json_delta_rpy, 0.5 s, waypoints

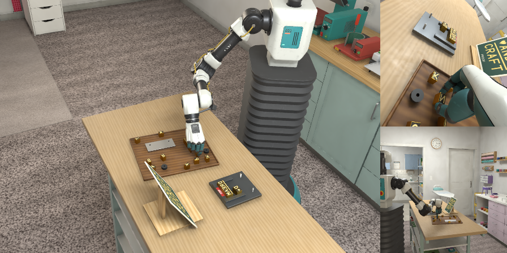R 458 -407 32, 0 0 -100, 96 29 0, 7, tips 14 30 124, 16 61 126, 7 44 65, -10 41 58, -21 40 53. Base. Camera 1797 -441 1204, -79 0 -61, -4 100 4

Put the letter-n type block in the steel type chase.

{"arm": {"position": {"x": 12.1, "y": 10.6, "z": 52.1}, "rotation": {"roll": 0.0, "pitch": -0.1, "yaw": -8.5}, "grip": 0.00, "thumb": {"thumb_x": 5.2, "thumb_y": 27.0, "thumb_z": -10.0}, "index": {"index_x": 3.6, "index_y": -26.4, "index_z": -11.5}, "middle": {"middle_x": 0.0, "middle_y": 1.0, "middle_z": -2.6}, "ring": {"ring_x": -1.0, "ring_y": 1.2, "ring_z": -1.3}, "little": {"little_x": 0.0, "little_y": 1.2, "little_z": -1.2}}, "base": {"forward": -0.1, "left": -0.1, "turn_left": 0.0}}
